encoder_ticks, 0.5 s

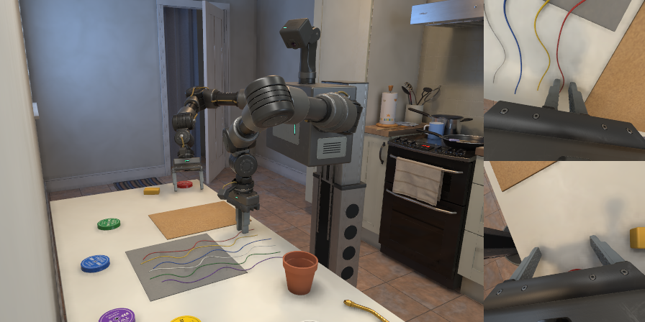R joints 92 50 -113 117 -42 2 69, 462 -198 16, 5 50 -87, 100 -9 0, 95. L joints 105 31 -127 131 -59 -8 -162, 390 234 12, 0 0 -100, 25 -97 0, 18. Torso joints 714. Base. Camera 768 1237 503, -34 -91 -25, -94 35 0
3094,2611,766,3377,1568,2071,2835,95,3241,2402,605,3539,1371,1954,202,18,714,0,0,2048

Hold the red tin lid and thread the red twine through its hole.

3137,2620,789,3402,1532,2098,2874,95,3240,2402,605,3537,1372,1954,200,18,714,0,0,2048
